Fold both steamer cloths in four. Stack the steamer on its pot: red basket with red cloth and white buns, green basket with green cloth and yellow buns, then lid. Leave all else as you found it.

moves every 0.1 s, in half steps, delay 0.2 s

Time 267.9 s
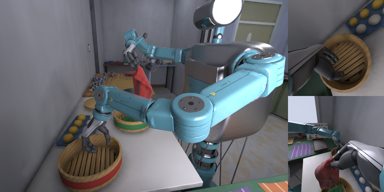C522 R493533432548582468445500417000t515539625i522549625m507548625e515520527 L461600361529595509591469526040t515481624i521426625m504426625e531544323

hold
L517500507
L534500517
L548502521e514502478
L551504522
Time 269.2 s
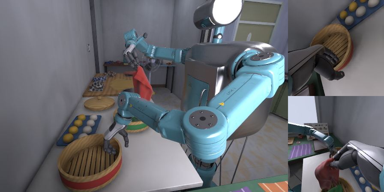C522 R493533432548582468445500417000t515539625i522549625m507548625e515520527 L479609368529595509591470526040t515481624i521426625m504426625e538550317

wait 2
Lt500495500i500504500m500504500
hold
Lt500495500i500504500m500504500
Lt500496500i500504500m500504500
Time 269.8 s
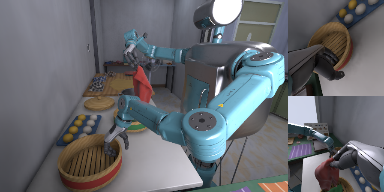C522 R493533432548582468445500417000t515539625i522549625m507548625e515520527 L479611368529595509592469526039t515480624i521427625m504427625e538551318

Lt500496500i500504500m500504500
Lt500496500i500504500m500504500
Lt500496500i500504500m500504500
Lt500496500i500504500m500504500
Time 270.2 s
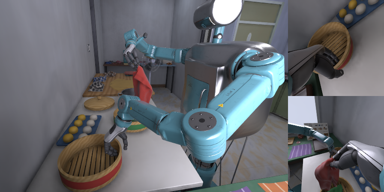C522 R493533432548582468445500417000t515539625i522549625m507548625e515520527 L479611368529595509592469526028t515475624i521432625m504432625e538551318

Lt500496500i500504500m500504500
Lt499496500i500504500m500504500
Lt499496500i500504500m500504500
Lt500496500i500505500m500504500
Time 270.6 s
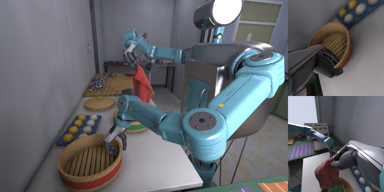C522 R493533432548582468445500417000t515539625i522549625m507548625e515520527 L479611368529595509592469526018t516470624i521437625m504437625e538551318

Lt500495500i500505500m500504500
Lt500495500i500505500m500504500
Lt500495500i500505500m500504500
Lt500500499i499500500m500504500
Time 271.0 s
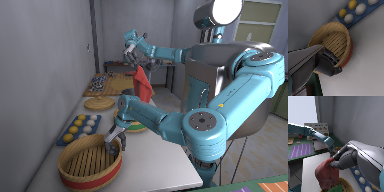C522 R493533432548582468445500417000t515539625i522549625m507548625e515520527 L479611368529595509592469526008t515465624i521442625m504442625e538551318

Lt500496499i499503499m500500499
Lt501490497i499506498m500501499
Lt501485495i500509496m500502498
Lm500503498
Lt501486495i500509496m500504498
Li499509497
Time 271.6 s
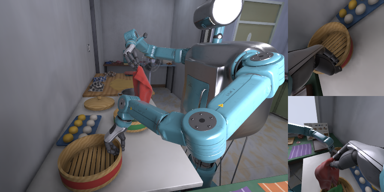C522 R493533432548582468445500417000t515539625i522549625m507548625e515520527 L479611368529595509592470526004t515463624i521444625m504444625e538551318

Lm500504499
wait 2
L514500502
L528500506
L538500508
L540500509501498498500
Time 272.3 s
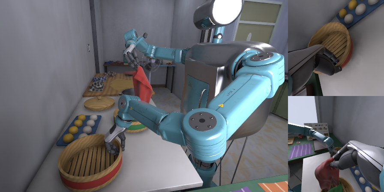C522 R493533432548582468445500417000t515539625i522549625m507548625e515520527 L479611368529595508592470526004t515463624i521444625m504444625e539552317

L543500512501496498500e510500487
L546500515
L551500518500496500500
L554500521
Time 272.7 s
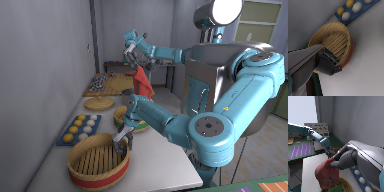C522 R493533432548582468445500417000t515539625i522549625m507548625e515520527 L488611370529595509591470527004t515463624i521444625m504444625e541553314

L556500527501494498500
L556500531501492498500
L556500537501490498500
L557500540500490500500
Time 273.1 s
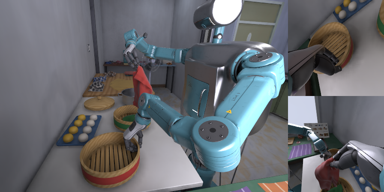C522 R493533432548582468445500417000t515539625i522549625m507548625e515520527 L499611375528595510590470530004t515463624i521444625m504444625e544555313

L557500540499490497500e495518522
L555500539499490497500e494518524
L554500536501492498500e496520524
L550500535500494500500e498520525
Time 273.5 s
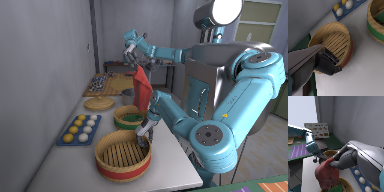C522 R493533432548582469445500417000t515539625i522549625m507548625e515520527 L510611382528595512588470537004t515463624i521444625m504444625e544559317

L546502531500496500500e498520525
L542500529501496498500e496518524
L539500526501496498500e490508522
L535500524e482494521
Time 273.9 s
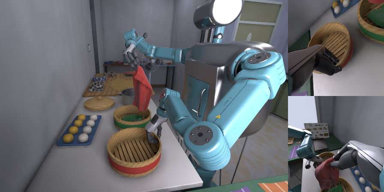C522 R493533432548582469445500417000t515539625i522549625m507548625e515519527 L521611390527595513586470541004t515463624i521444625m504444625e543563322

L532500522500498500500e479486519
L527500518e479486517
L517500512e486492511
Le494496504
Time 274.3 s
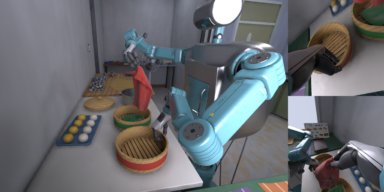C522 R493533432548582469445500417000t515539625i522549625m507548625e515520527 L528611395527595514585470543004t515463624i521444625m504444625e540563326

hold
hold
Lt500493498i500505498m500502499
Lt500499500i500501500m500501500
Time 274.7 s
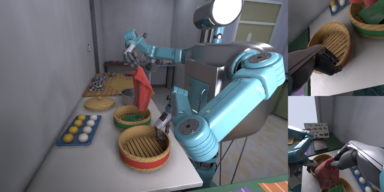C522 R493533432548582469445500417000t515539625i522549625m507548625e515520527 L530611396527595514585470543004t515463624i521444625m504444625e539562327

Lt500501500i500499500m500499500
Lt500501500i500498500m500498500
Lt500502500i500498500m500497500
Lt500502500i500497500m500496500
Lt500508500i500491500m500492500
Lt500513500i500487500m500487500
Lt500513500i500486500m500487500
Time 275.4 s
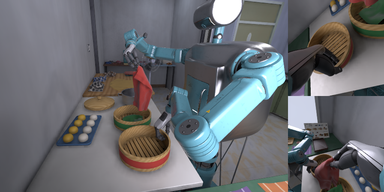C522 R493533432548582468445500417000t515539625i522549625m507548625e515520527 L530611396527595514585469543011t515466625i521441626m504440625e539562327

hold
hold
hold
hold
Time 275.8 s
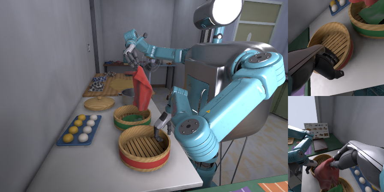C522 R493533432548582468445500417000t515539625i522549625m507548625e515520527 L530611396527595514585469543038t515479625i521426626m504427625e539562327

hold
R500500500500498500500 L500488500e493490501
R501500498501496503500 L498466499e478468499
R499500497501494503500 L496450498500504500500e470450498
R500500496503494503500 L494448498e473450497
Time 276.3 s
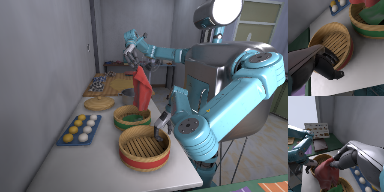C522 R493533432548582469446500416000t515539625i522549625m507548625e515520527 L530610396527595514585470543039t515480625i521426626m504426625e538561327

R500500496503494503500 L493454495500506500500e482462497
R500498496502492505500 L493462495500508500500
R499498497502492505500 L492470494500510500500
R500498496502492505500 L488474493500512500500
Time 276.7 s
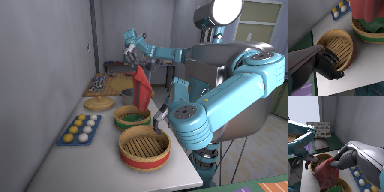C522 R493533431547584472449500414000t515539625i522549625m507548625e513519525 L529599395527595513587470540039t515480625i521426626m504426625e533552327

R498500495503492503500 L485476489500516500500
R498500495503490503500 L483476488500518500500
R498500495502490505500 L481478488500520500500
R498500495502490505500 L480480487499524502500
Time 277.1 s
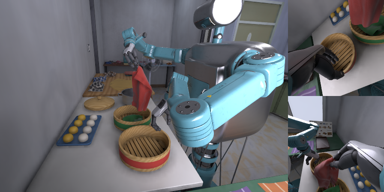C522 R492533430546586477455500411000t515539625i522549625m507548625e512519523 L526594393528595511590470531039t515480625i521426626m504426625e532548324

R498500495502490505500 L477480483499526502500
R497500492502488505500 L476482481499528502500
R497500492504488506500 L476482481501530503500
R496500494504486506500 L475482483501534503500
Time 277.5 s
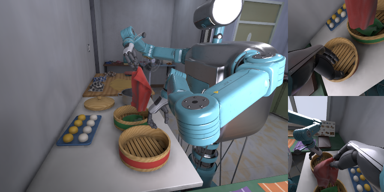C522 R492533429544588481462500408000t515539625i522549625m507548625e510519520 L522590390529596505594471515039t515480625i521426626m504426625e533542319

R496500494501486507500 L476480481501534503500
R496502494501488507500 L476482481500534504500
R497502492501488507500 L479480482498534504500
R497500492501486507500 L482480486498534504500e512474477
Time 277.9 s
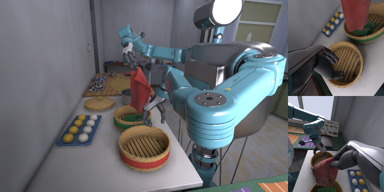C522 R491533428542590487471500404000t515539625i522549625m507548625e507518517 L517586386527596499596473493039t515480625i521426626m504426625e536538312

R497500492501486507500 L484480487498534504500
R497500492502486505500 L487480485498532506500
R497500492501486507500 L487478485495532507500
R500500491501486507500e492490483 L489478486494534508500
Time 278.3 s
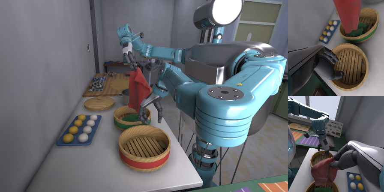C522 R490534427538592492480500402000t515539625i522549625m507548625e505518513 L513582383523597491592475470039t515480625i521426626m504426625e539533308

R497500492501486507500 L489480486494534508500
R497500492501486507500 L489480486493536510500
R498502490501486507500 L489480486493536512500
R498500490499486506500 L489480486492536514500
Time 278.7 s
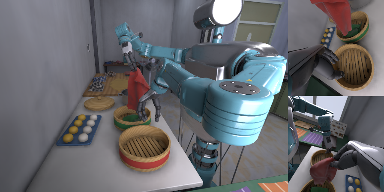C522 R489534425534594497490500400000t514539625i522549625m507549625e503517510 L510578379514597483583479449039t515480625i521426626m504426625e542529304

R498500490499486508500 L491482485492536514500
R497502492500486509500t504530486 L493482486492536514500
R497502492501484507500 L492480488494536515500
R497500492499484506500 L494480489496536514500
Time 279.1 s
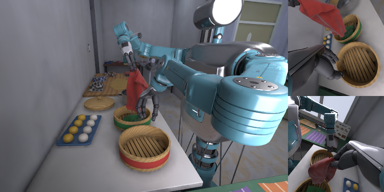C522 R489534424529596500500499400000t514539625i522549625m507549625e502517506 L508574376499597475569483430039t515480625i521426626m504426625e545527302

R498500490499486506500 L496482489498536514500
R498502490499486506500 L498482490498536514500e530488476
R499502493499486506500 L500482491501536513500
R498502495499486506500 L499482493503534512500
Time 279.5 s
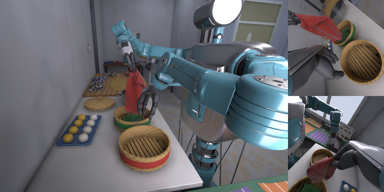C522 R488534422525597503511500401000t514539625i522549625m507549626e500516503 L506569374482595475550487415039t515480625i521426626m504426625e549525298

R498500495499486506500 L500482496504534511500
R497500492499486506500 L502480496506534511500
R499500493498488506500 L502480496506532511500
R498500495498488506500 L503482499507532509500
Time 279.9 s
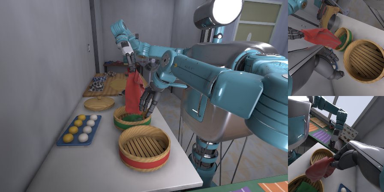C522 R487534421520598504521500402000t514539625i522549625m507550626e499516500 L505565373468593483528492404039t515480625i521426626m504426625e555524294

R498500495498488506500 L502482501507532509500
R498502495499488506500 L502484501507532509500
R498502495500488504500 L502484501506530511500
R498500495498488504500 L502484501506530511500
